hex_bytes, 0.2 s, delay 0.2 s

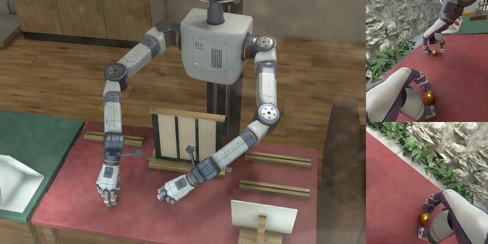R -314 1399 1233, 0 100 0, -22 0 -97, 40, tips 15 19 124, 24 75 126, 6 74 125, -10 40 66, -21 39 59. L -104 1399 1247, -29 89 34, 87 9 49, 40, tips 15 -19 125, 24 -74 125, 6 -75 125, -10 -40 66, -21 -40 59. Base. Camera 1419, -2 64 77, 100 4 0

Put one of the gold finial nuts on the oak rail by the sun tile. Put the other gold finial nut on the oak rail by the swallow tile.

800800800800800800B8E8018138008077D97F48007E4800800800800800800800800800800800800800B558017E8800800816800800817800800800800800800800800800800
